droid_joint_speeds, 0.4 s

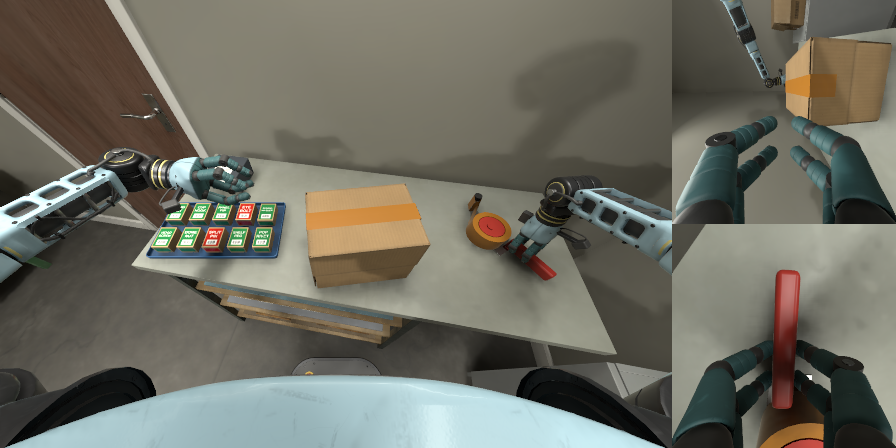R joints 70 68 -93 66 -94 76 58, 435 -542 35, -16 -10 -98, -53 85 0, 15, tips 19 -15 130, 19 16 131, -19 14 130, -19 -17 130. L joints 57 70 -68 91 -19 70 84, 470 196 272, 0 -98 -18, 0 18 -98, 14, tips 19 15 131, 19 -15 131, -19 -15 131, -19 15 131. Torso joints 788. Base. Head 0 55. Camera 126 0 618, 57 0 -82, 0 -100 0

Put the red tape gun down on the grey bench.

[0.00, 0.00, 0.00, 0.01, -0.01, 0.00, 0.01, 0.70, 0.001, -0.067, 0.016, -0.003, 0.103, 0.038, -0.003, 0.092, 0.033, -0.003, -0.101, 0.039, 0.00, 0.00, 0.00, 0.00, 0.00, 0.00, 0.00, 0.88, 0.000, 0.000, 0.000, 0.000, 0.000, 0.000, 0.000, 0.000, 0.000, 0.000, 0.000, 0.000, 0.000, 0.000, 0.000, 0.000, 0.00, 0.00]
